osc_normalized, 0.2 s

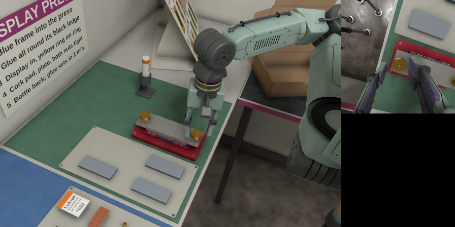R 510 20 74, 0 0 -100, 81 59 0, 45. Base. Camera 222 516 661, 45 -57 -69, -75 -66 6

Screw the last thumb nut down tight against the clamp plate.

[-0.089, -0.007, 0.204, 0.000, 0.000, 0.000, -0.34, 0.000, 0.000, 0.000]
